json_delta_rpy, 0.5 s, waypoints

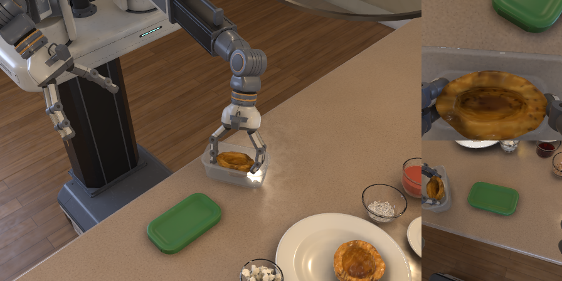R 556 -299 282, 57 26 -78, 35 -94 -6, 126, tips 0 -75 146, 12 74 147, -12 74 147. L 696 -30 44, 23 -39 -89, -86 -51 0, 86, tips 0 55 145, 12 -47 147, -12 -50 147. Camera 1299 -592 873, -57 46 -67, 66 75 -4

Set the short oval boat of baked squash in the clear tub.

{"right": {"position": {"x": 10.9, "y": 6.3, "z": -14.0}, "rotation": {"roll": -1.0, "pitch": 0.7, "yaw": 4.9}, "grip": 0.96, "thumb": {"thumb_x": 0.0, "thumb_y": 5.0, "thumb_z": 0.0}, "index": {"index_x": 0.0, "index_y": -5.0, "index_z": 0.0}, "middle": {"middle_x": 0.0, "middle_y": -5.0, "middle_z": 0.0}}, "left": {"position": {"x": -2.8, "y": -0.3, "z": 2.0}, "rotation": {"roll": 0.0, "pitch": 0.1, "yaw": 0.0}, "grip": 0.70, "thumb": {"thumb_x": 0.0, "thumb_y": 1.0, "thumb_z": 0.0}, "index": {"index_x": 0.0, "index_y": -2.0, "index_z": 0.0}, "middle": {"middle_x": 0.0, "middle_y": -2.0, "middle_z": 0.0}}}
